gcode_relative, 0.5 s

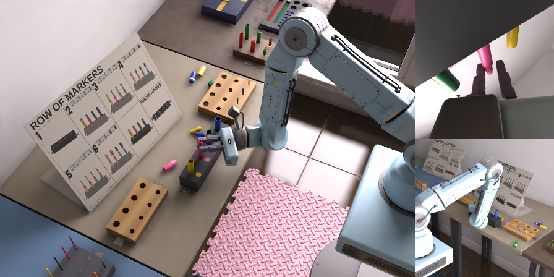R 608 114 105, 80 59 5, -60 80 0, 19. Base. Camera 219 863 1207, 27 -55 -79, -89 -45 0

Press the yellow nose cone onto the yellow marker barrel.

G91 G1 X-17.2 Y-18.2 Z24.5 A-0.2 B-2.1 C8.7 S43.1
